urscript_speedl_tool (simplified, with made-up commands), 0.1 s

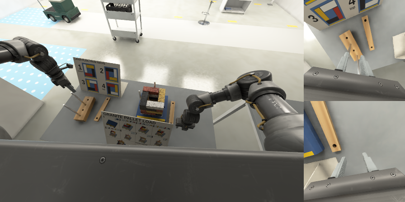R 212 722 215, 0 100 0, 98 0 -19, 50. L -537 543 426, 1 100 0, 69 -1 -72, 34. Base. Camera 800, 0 85 52, 100 0 0

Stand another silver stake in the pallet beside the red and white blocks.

right: speedl(in_tool([0.000, 0.000, 0.000, 0.00, 0.00, 0.00]), a=5)
right: rq_move(139)
left: speedl(in_tool([-0.069, -0.048, 0.021, 0.03, -0.05, 0.07]), a=5)
left: rq_move(176)
set_base([0.000, 0.000, 0.00])
